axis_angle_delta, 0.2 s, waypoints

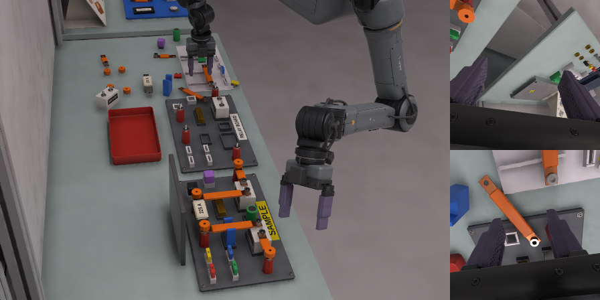R 167 -365 100, 0 0 -100, -96 29 0, 56. L 363 505 237, 31 41 -86, -26 90 34, 94. Base. Camera 970 1166 1098, -41 -68 -61, -87 49 5

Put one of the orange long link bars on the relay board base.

right position: -3.2 -3.2 -1.8; rotation: 0.10 -0.97 0.22 0.2
left position: 0.0 0.0 0.0; rotation: 0.87 0.30 0.39 0.1
base: 0.0 0.0 0.0
